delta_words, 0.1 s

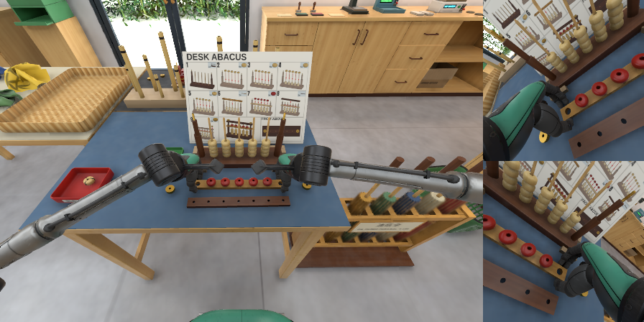R 122 459 332, 0 100 -1, 0 1 100, 31, tips 15 24 125, 24 70 125, 6 70 125, -10 40 66, -22 39 59. L -137 458 332, 0 100 -1, 0 -1 -100, 32, tips 15 -23 124, 24 -70 126, 6 -70 125, -10 -41 66, -21 -39 59. Base. Camera 473, 0 74 67, 100 0 0

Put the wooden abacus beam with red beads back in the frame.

R right 0 tipaway 0 close 19t500505500i500495500m500495500r500500499l500500499 L near 1 close 8t500496500i500505500m500505500r500500500l500501499 B500500500
